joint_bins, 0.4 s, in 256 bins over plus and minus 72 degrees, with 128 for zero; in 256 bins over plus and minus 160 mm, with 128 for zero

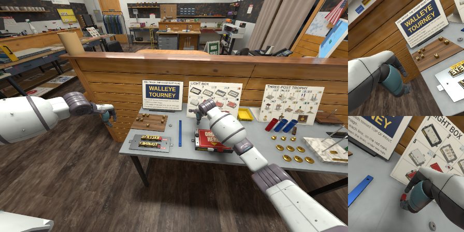R joints 53 21 -42 82 19 -73 37, 824 -99 38, 0 0 -100, 100 0 0, 16, tips 21 32 154, 23 84 155, 9 55 93. L joints 69 82 -72 114 55 -51 46, 609 466 162, -1 0 -100, -100 -5 1, 15, tips 21 -33 153, 23 -83 155, 9 -54 93. Torso joints 551. Base. Head 7 42. Camera 135 10 688, 74 9 -67, 12 -99 0

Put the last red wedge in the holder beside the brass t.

127 128 128 127 127 129 128 35 128 128 128 128 128 128 128 128 128 128 128 128 128 128 128 128 32 128 128 128 128 128 128 128 128 128 128 128 128 128 128 128
